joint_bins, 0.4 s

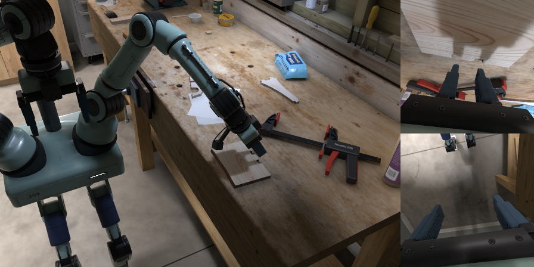R joints -52 26 -4 49 -20 113 41, 296 25 301, 0 0 -100, 0 100 0, 94. L joints 31 8 5 97 -56 50 87, 314 540 46, 5 53 -85, -100 9 0, 33. Torso joints 277. Camera 964 23 744, -70 35 -62, 44 90 0

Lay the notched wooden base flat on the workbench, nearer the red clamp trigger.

128 128 128 128 128 128 128 255 128 129 128 127 128 128 128 89 128
